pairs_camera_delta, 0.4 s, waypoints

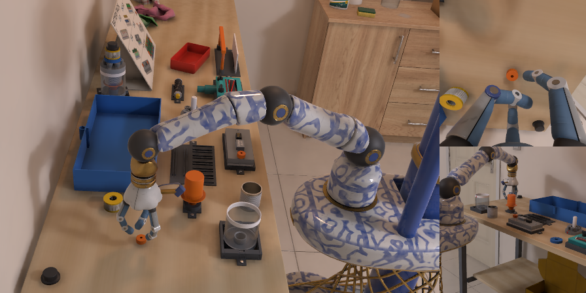R -195 207 1358, -9 83 55, -32 49 -81, 39, tips 0 25 113, 25 15 147, -25 14 147. Base. Camera 994, 9 -83 -56

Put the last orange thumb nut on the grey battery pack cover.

position x=+0 y=+0 z=+0 rotation rx=+0.0 ry=+0.0 rz=+0.1 grip=-15 thumb thumb_x=+0 thumb_y=-20 thumb_z=+20 index index_x=-2 index_y=-1 index_z=+0 middle middle_x=+2 middle_y=-1 middle_z=+0 | base forward=+0 left=-1 turn_left=+0.0
